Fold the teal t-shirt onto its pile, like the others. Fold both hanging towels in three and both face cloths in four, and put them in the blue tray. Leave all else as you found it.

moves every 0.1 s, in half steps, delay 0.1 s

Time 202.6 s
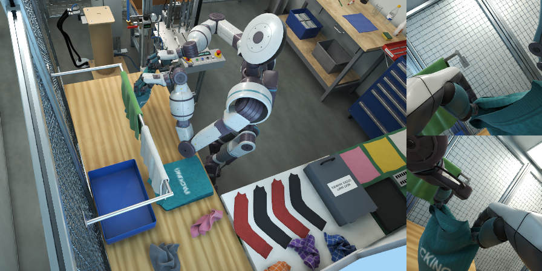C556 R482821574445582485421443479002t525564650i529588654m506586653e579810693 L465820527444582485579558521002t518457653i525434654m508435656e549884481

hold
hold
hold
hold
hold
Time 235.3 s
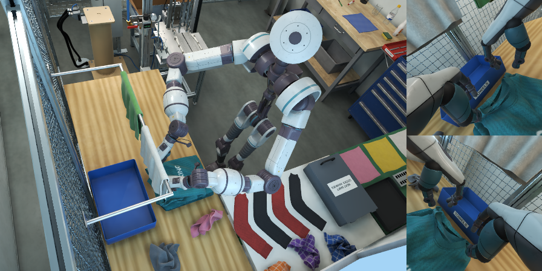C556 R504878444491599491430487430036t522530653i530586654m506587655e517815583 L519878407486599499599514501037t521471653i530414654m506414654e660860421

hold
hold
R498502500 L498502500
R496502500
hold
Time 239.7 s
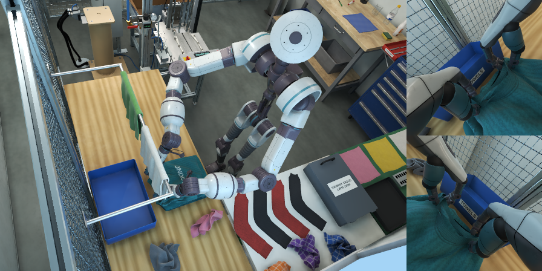C556 R499900439496600496429494429013t522539653i530574655m506572655e521823574 L515898403495600501600505501011t521457654i530426655m506425654e654860425

Rt499505500i500495500m500495500 Lt500495500i500505500m500505500
Rt499506500i500494500m500494500 Lt500494500i500506500m500505500
Rt500506500i500494500m500494500 Lt500494500i500506500m500505500
Rt500507499i500493499m500494499 Lt500493499i500507499m500505500
Rt500509499i500492499m500495499 Lt500496499i500508499m500506500
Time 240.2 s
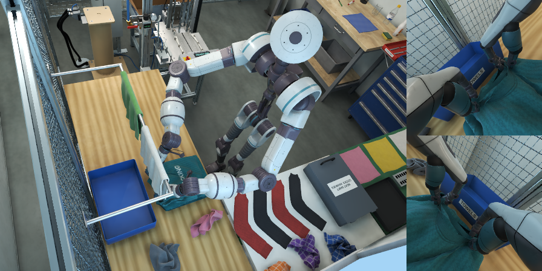C556 R499900439496600496429494429003t521544654i530568656m506565656e521823574 L515898403495600501600505501002t521453655i530431656m506431655e654860425

Rt501510497i500493498m500496498 Lm500507499
Rt502523492i499486494m500492496 Li500504499m500507499
Rt504535486i498478490m501486493 Lt501481495i499511496m500505497
Rt504539484i498476489m501485493 Lt503468489i499519493m501508495
Lt504459483i498525489m501511493
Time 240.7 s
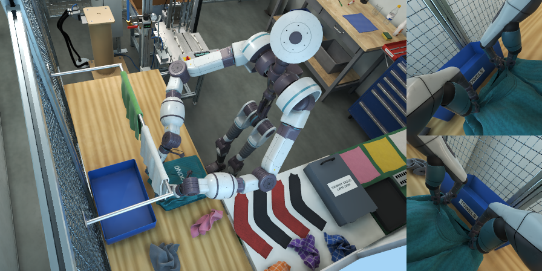C556 R499900439496600496430494429000t522545654i532565655m505564656e521823574 L515898403495600501600505501000t521454655i530435656m506435655e654860425

hold
Lt504462483m500512494
Ri498476489
Li497525488
Lt505462483
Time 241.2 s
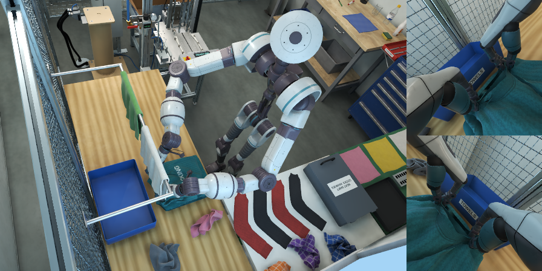C556 R499900439496600496430494429000t520546654i530565655m503563656e521823574 L515898403495600501600505501000t520451654i531436655m504437654e654860425

hold
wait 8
R498494500 L498492498500500502500
R496484498498500502500 L496484496498500504500
R492472494494500504500e494488506 L490474494498498506500
R490468494494500506500e492488506 L486468492500498508500
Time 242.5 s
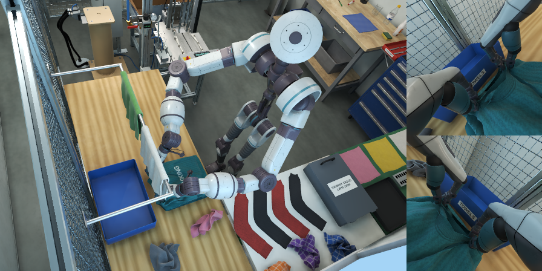C556 R498898439495600495430493429000t520546654i530565655m503563656e521823575 L514896403493600500600507501000t520450654i531435655m504437654e654860424

R486466492494502506500e494490504 L484466490500500510500
R482470490492502506500e496492502 L482468488500500512500
R478470486492500508500t505536484 L478470486500500514500
R476474486492500510500 L476474484500500514500
R476478486490500510500 L474480484500500514500
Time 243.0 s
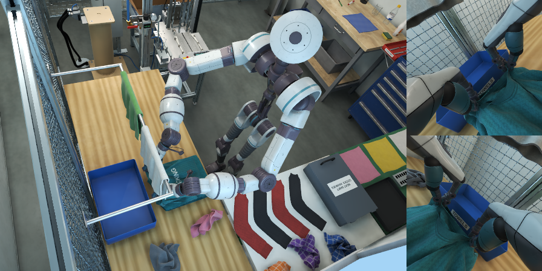C556 R494889436488599488430483430000t521548654i530565655m503561655e520820576 L509887400483598500598517502000t520450654i531435655m504437654e653859424

R474480486488500512500 L472480482500500516500
R470482486488500512500 L472480482498500516500
R468486486488500510500 L472484482498498516500
R468488484490500510500 L470488480500498516500
R468490486490500510500 L470490480500500514500
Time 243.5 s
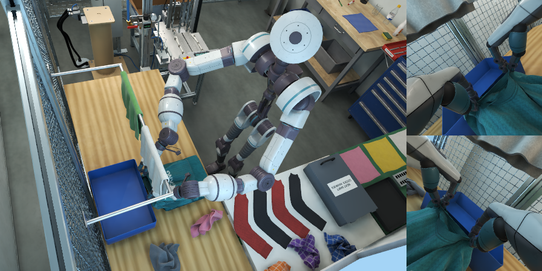C556 R486884432479595479432470433000t521548654i530565655m503561655e520821576 L501882395470595499595530502000t520450654i531436655m504437654e650859424

R474494488492500508500e502504496 L474494484500500510500
R480498492494500506500e502502498 L482496490500500508500
R488498496e502502498 L490500494
R496500498498500502500e500502500
hold
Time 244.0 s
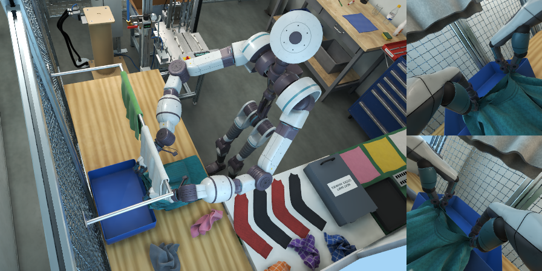C556 R480883429474593474434463434000t521548654i530564655m504561655e521822575 L496881392463593499593537502000t520450654i531436655m504437654e646858425

R502502500
R500498500
hold
hold
hold
hold
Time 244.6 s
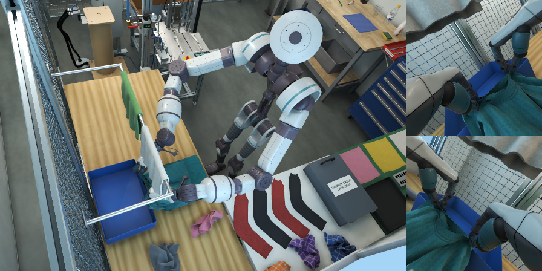C556 R480883429474593474434463434000t521548654i530564655m504561655e521822575 L496881392463593499593537502000t520450654i531436655m504437654e646858425

L498502500
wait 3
R504508502 L504508502
R510518504 L510518504
R516530506502500498500 L518530506500500498500
R518532506504500498500 L522536508500500496500
R516530506504500498500 L520540508m503511494
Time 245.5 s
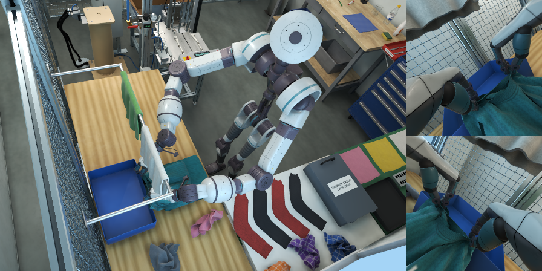C556 R482886430475593474434464434000t521548654i530565655m504561655e522824575 L498883393463593499593537502000t520450654i531435655m504437654e648859425

R510532504 L512540504500500496500
R500516500 L500528500
Lt504466485i498523490m501510495
Lm501510495
Rt504530488i499480492m503492496
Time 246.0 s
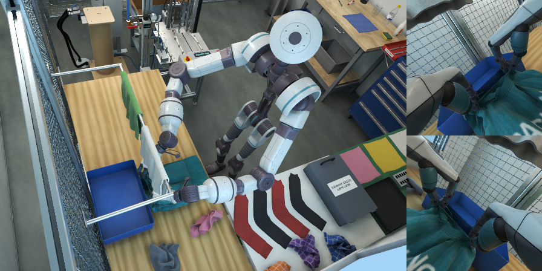C556 R485891431475594476434465434000t521548654i530564655m504560654e523827576 L500889394465594499594535502000t521450654i530435655m505437654e651861426

Rt503523492i499485494m503494497 Lt505465485i499524489
Rt503518493i501488495m502495497 Lt505471489i500521492m502508496
Rt503519494i502487495 Lt503478492i500516494m502506497
R500502500t502516495i500490497m500498498 L502502500500500498500t502482493i498512495m501503497
R504500502t501500498i500504500m500510500 L504500502t501498497i498497499m500491499
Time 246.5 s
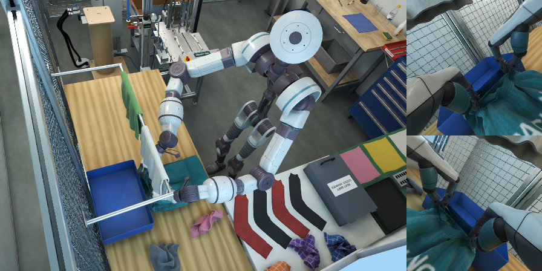C556 R485891431475594476434465434000t521548654i530565655m505561655e523827576 L501889394465594499594535502000t521450654i531436655m506436655e651861426

R508500502t500483500i500518501m500526502 L506500502t500517499i499482501m500483500
R508500504t500477499i500523500m500530502 L508500504t502522499i499478500m500479500
R506502504t500478500m500525501 L508500504t501526500i499480499m500483500
R504502502t500489500i500512499m501513498 L506500502t500513500i500487499m500488500
R504500500t500497500i500505499m501508498 L504502502i500494499
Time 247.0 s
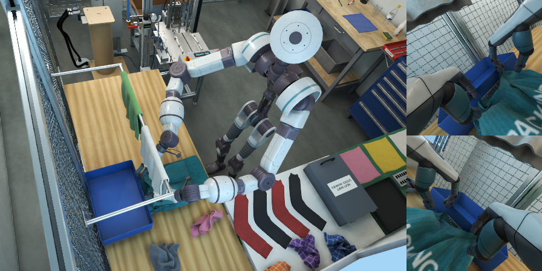C556 R487891432475594476434465434038t521528653i530586656m505588656e523827577 L502889395466594499594534502035t522470653i530415655m506415654e652862426

R506500502 L506502502
R508496502e496492502 L508496504
R508486504m500497501 L508484504
R512468504m499496501 L512470506
R522462508m499496501 L520462508
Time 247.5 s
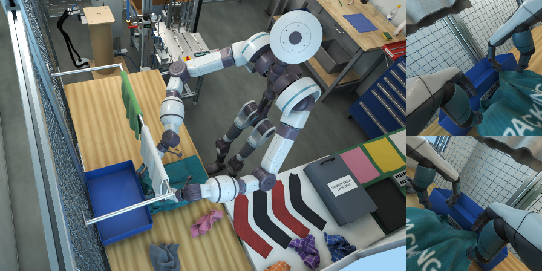C556 R488889432475594476434465434047t521525653i530591655m506595654e522826578 L504888395466594499594534502046t521475653i530409654m506409654e654862426

R526460510 L526462510
R526460512m500499500 L526458510
R520468508e492484508 L520466508
R510486504
hold
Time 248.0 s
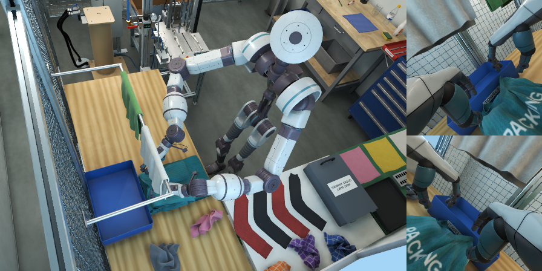C556 R494879435475594475434465434045t521525653i530591655m506591655e520823581 L510877398466594498594534502046t521475653i530409654m506409654e660862424

L498504500
hold
hold
hold
R502500500 L502498500
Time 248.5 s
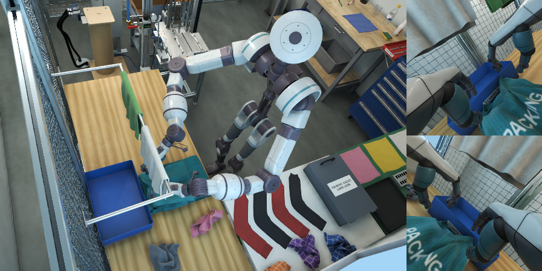C556 R494879435475594476434465434045t521525653i530591655m506591655e520823581 L510877398466594499594534502046t521475653i530409654m506409654e660861424

hold
hold
hold
L500500502e504492490
Le514474468
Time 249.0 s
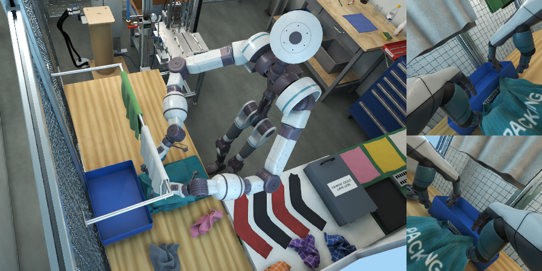C556 R494879435475594476434465434045t521525653i530591655m506591655e520823581 L510877398466594499594534502046t521475653i530409654m506409654e660861423

Le521458450
Le523450446
L502502498e521450448
Le517448452
Le515448454
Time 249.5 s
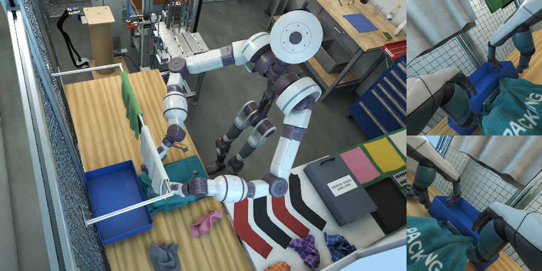C556 R494879435475594476434465434045t521525653i530591655m506591655e520823581 L510877398466594498594534502046t521475653i530409654m506409654e664851412

L500498498e511446456
L502500498e508458468
Le504480484
hold
hold
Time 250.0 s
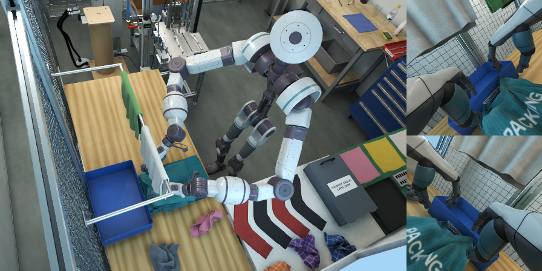C556 R494879435475594476434465434045t521525653i530591655m506591655e520823581 L510877398466594498594534502046t521475653i530409654m506409654e667840403

hold
R514496506500502500500 L514496504
R532496516 L534496510502500500500
R552494527500502500500e502506522 L556494519502498500500
R564490535500502500500e502504526 L570492525
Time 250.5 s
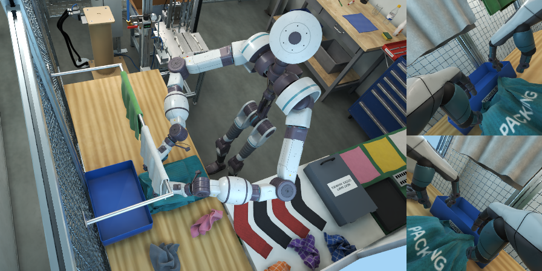C556 R498878437475594476433465434045t521525653i530591655m506591655e520824583 L515876399466594499594534502046t521475653i530409654m506409654e670841403

R572494537502502498500e506510524 L576496527500498500500
R574500537502504498500e508516522 L576500525
R570500537e506516520 L574502525502498500500
R570504537502504500500e508518518 L574502523502496500500
R570508537500506500500e512524514 L576506525502496500500
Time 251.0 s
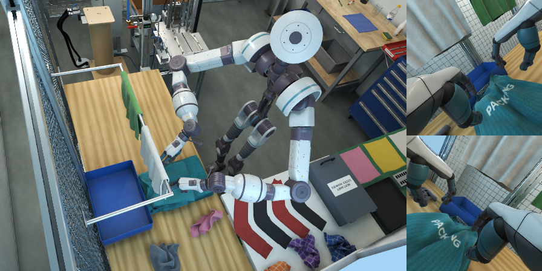C556 R517877447475594476431466436045t521525653i530591655m506591655e522827590 L534876406465594498594535505046t521475653i530409654m506409654e690839402

R572510537500506502500e514526512 L576508523500496502500
R572522537500506502500e518532510 L576520525500494502500
R568528537500506502500e520536508 L572528525500494502500
R566534537500508502500e522538508 L570532523500494502500
R562534533500506502500e524536506 L566534521500494502500
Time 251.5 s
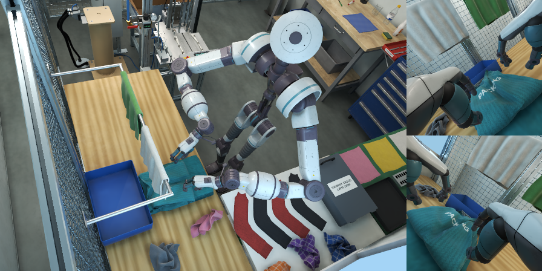C556 R535881457472593476428464441045t521525653i530591655m506591655e526834594 L554880412463593496592537509046t521475653i530409654m506409654e711838404

R550530527500504502500e520530504 L554528517
R536524518500504502500e514522502 L540522512500498500500
R520514510 L520514506
L506504500500498500500
hold
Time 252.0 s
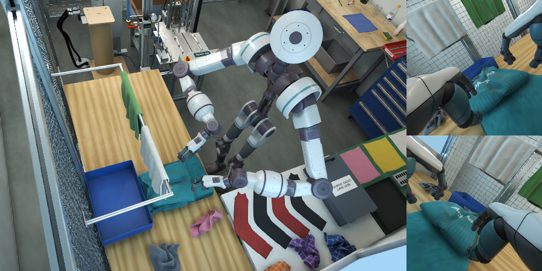C556 R545887462470593477427462443045t521525653i530591655m506591655e530841595 L565885415462592495592538512046t521475653i530409654m506409654e723838409

hold
hold
hold
R498506496502500498500t500504500i500496500m500496500 L494506498500500498500t500496500i500503500m500503500
R496512492504500496500t500506499i500496499m500497499 L488512494500500494500i500501500m500501500
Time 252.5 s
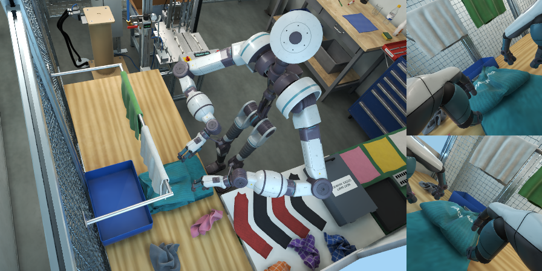C556 R545887462470593477427463443045t521525653i530591655m506591655e530841595 L565886415462593495592538513046t521475653i530409654m506409654e723839409

R496518488504500494500t500501500i500498500m500498500 L480520490502500492500t501488498i500507499m500504499
R494522484506500492500t500501500i500498500m500499500 L474524488502500490500t500499500i500501500m500502500
R494528484508500490500t501508498i500494499m500497499 L472528488502500486500t500495499i500503500m500502500
R492528484508500488500t500501500i500499500m500499500 L474528488502500484500t500490498i500507499m500504499
R490530486508500488500t500499500i500502500 L476528488502500484500t499503500i500500501m500500501
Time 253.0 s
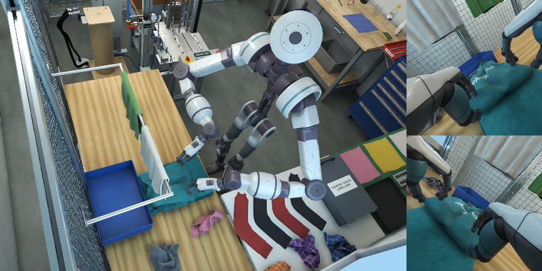C556 R544893459477596483424471441032t522532652i530584654m506587654e531842592 L559892412472596496595529513034t522467652i530414654m506413654e715841407

R490530486508500488500e496494482 L478528492500500486500
R490526490508500488500 L484524494500500488500i500495501m500498501
R492518492506500490500 L490516496500500490500
L496508498502500494500
R498502500 L498502500t501500501
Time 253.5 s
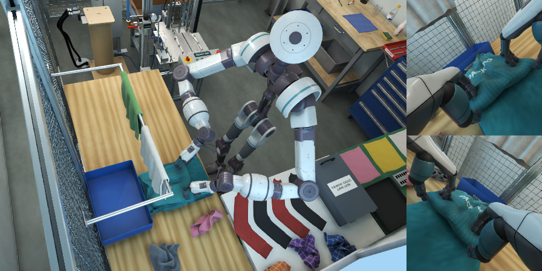C556 R542900456487599489422483440037t521529653i530587654m506587654e530841588 L555898411483598498598518513038t521471653i530413655m506413655e705843406

hold
hold
hold
hold
L500502498
R500502500
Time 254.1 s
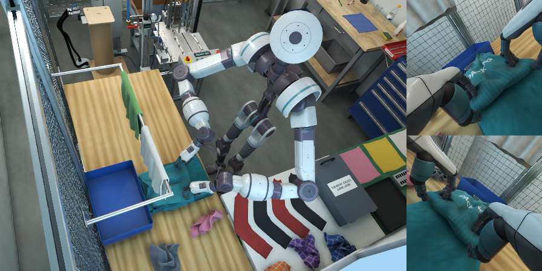C556 R542900456487599489422483440037t521529653i530587654m506587654e530841588 L555898411483598498598517513038t521471654i530413655m506413655e705843406

L500502498
hold
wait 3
R500504500 L500504500
R498510500 L500508500
R498514500502500500500 L500510502
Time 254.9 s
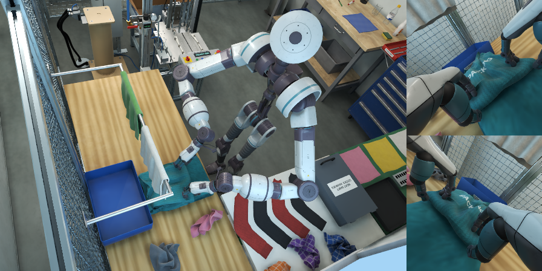C556 R542901456487599489422483440037t521529653i530587654m506587654e531842588 L555899410483598498598517513038t521471654i530413655m506413655e705843406

R500514500 L500508502
L500506500
hold
R500502500t500499501 Li501500499
L498504500
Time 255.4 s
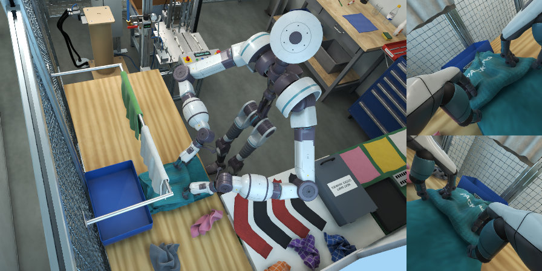C556 R542902456487599490422483440037t521530653i530587654m506587654e531843587 L555900411483598498598517513038t521471654i530413655m506412655e705843406

hold
R500504500 Lm500501499
Rt500499500
L500502500i500500501
Ri500499501 L500504500
Rt500498500m501500500 Li499500501
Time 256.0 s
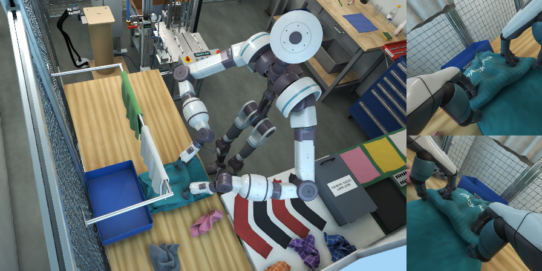C556 R542902456487599490422483440038t521529653i530587654m506587654e531843587 L555901411483598498598517513038t521471654i530413654m506413654e704844407

R498504500 Lm500499501
L498504500
hold
Ri500500499 Li500501500
Rm499501500
Ri500501499 Lt500501499
hold
Rt499500500 Lt500500499i500502499
Rt500504500i500497500m500497500 Lt500496500i500505500m500504500
Rt500505500m500496500 Lt500497501i500505500m500505500
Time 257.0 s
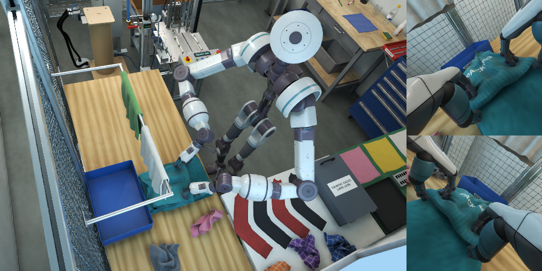C556 R542903456487599490422483440039t521528653i530587654m506587654e531843588 L555901411483598498598517513038t522471653i530414654m506413654e704844407

Rt500505500i500496500m500496500 Lt500497501i500505500m500505500
Rt500505500i500496500m500495500 Lt500496500i500506500m500505500
Rt500504500i500496500m500495500 Lt500495500i500506500m500505500
R500504500t500504500i500496500m500495500 Lt500495500i500507500m500505500
Rt500504500i500496500m500495500 Lt500496500i500508499m500506500
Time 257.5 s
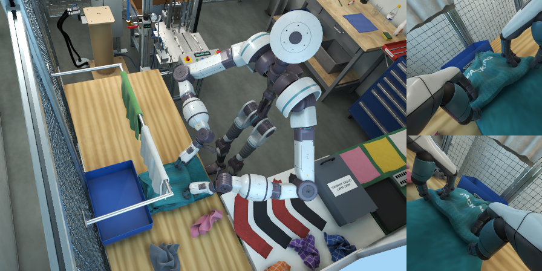C556 R542903456487599490422483440027t522535653i530582654m506582654e531843588 L555901411482598498598518513025t522465653i530420655m506420655e704844407

Rt500505500i500495500m500495500 Lt500495500i500508499m500506500
Rt500505500i500495500m500495500 L500506498t500495500i500508500m500506500
Rt500505500i500494500m500494500 Lt499495500i500507500m500506500
Rt499506500i500494500m500494500 L502506500t499494500i500508499m500507499
Rt499506499i500493499m500499499 Lt500493500i500504499m500508499
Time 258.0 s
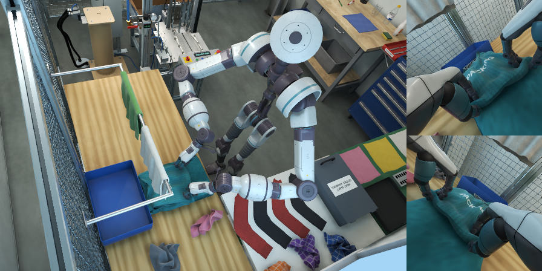C556 R541902456486599490422483440017t522539654i530577655m505577655e531843588 L555901411482598498597518513013t521460654i530428656m506426656e704844407

Rt499507499i500493499 Lt500492500m500502499
Rt499507499i500493499 L502506498t500495499i500505499m500503499
R500504500i500498500 Lt501483494i500514495m500508496
Rt499506499 Lt503471489i499522492m501513495
Rt500508497i500492497m500497499 L502506500t504465485i499526489m501515494
